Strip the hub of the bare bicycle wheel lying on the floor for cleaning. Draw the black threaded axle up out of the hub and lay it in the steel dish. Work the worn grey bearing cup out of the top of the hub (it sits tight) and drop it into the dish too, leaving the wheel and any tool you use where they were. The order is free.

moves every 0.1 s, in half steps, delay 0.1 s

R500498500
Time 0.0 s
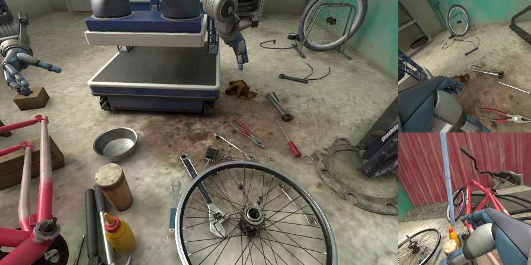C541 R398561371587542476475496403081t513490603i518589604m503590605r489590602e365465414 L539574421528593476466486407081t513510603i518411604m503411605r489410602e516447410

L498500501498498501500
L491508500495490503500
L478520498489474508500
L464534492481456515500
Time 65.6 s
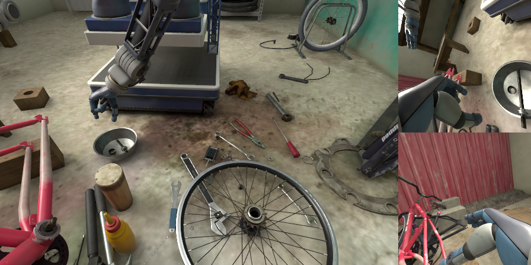C541 R339550397555541427425486436081t513490603i518589604m503590605r489590602e348458443 L422601380488595472598508485029t512489605i513432606m505463562r492466555e498490381

done
